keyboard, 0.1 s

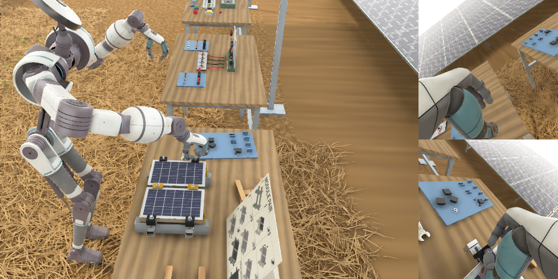R -37 1113 1471, 0 100 -1, 89 0 45, 6, tips 24 39 134, 26 77 136, 9 54 92. L -297 942 2272, 1 100 1, -100 0 3, 40, tips 21 -28 153, 33 -89 155, 9 -88 155. Base. Camera 1232, 1 56 83, 100 -2 0

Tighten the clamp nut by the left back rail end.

R> q5 L> x1
